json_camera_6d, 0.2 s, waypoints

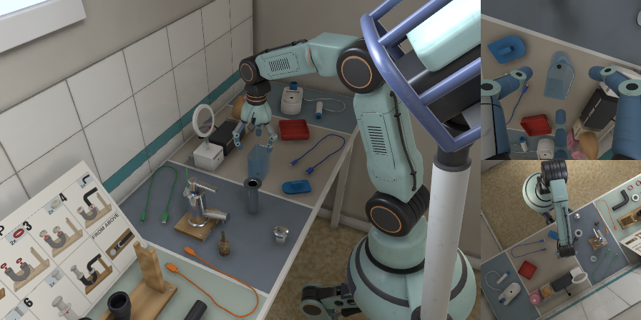R 49 -57 1193, 2 78 63, -76 -40 51, 88, tips 0 -52 147, 45 26 146, -45 26 146. Base. Camera 855, -3 -78 -62
{"arm": {"position": [0.049, -0.057, 1.193], "rotation": [-0.652, 0.488, -0.580, -0.758, -0.402, 0.514], "gripper": 0.088, "thumb": [0.000, -0.052, 0.147], "index": [0.045, 0.026, 0.146], "middle": [-0.045, 0.026, 0.146]}, "base": [0.000, 0.000, 0.000]}

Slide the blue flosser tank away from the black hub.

{"arm": {"position": [0.052, -0.055, 1.233], "rotation": [-0.764, 0.418, -0.492, -0.645, -0.473, 0.600], "gripper": 0.088, "thumb": [0.000, -0.052, 0.147], "index": [0.045, 0.026, 0.147], "middle": [-0.045, 0.026, 0.147]}, "base": [0.000, 0.000, 0.000]}
